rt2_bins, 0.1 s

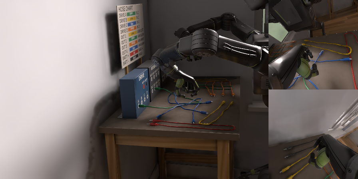R 440 -400 124, 16 -18 -97, -74 -67 1, 9, tips 17 30 106, 18 64 108, 6 44 74, -10 41 66, -22 39 60. L 378 211 72, -10 18 -98, 86 52 1, 13, tips 18 -27 107, 18 -67 108, 6 -43 74, -10 -40 66, -22 -39 59. Base. Camera 143 1615 504, 32 -91 -26, -95 -31 -7

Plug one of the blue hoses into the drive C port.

0 128 128 128 128 128 128 232 128 128 128 128 128 128 128 128 128 128 128 128 128 128 128 123 126 125 128 128 150 220 128 128 128 128 128 128 128 128 128 128 128 128 128 128 128 128 128 128
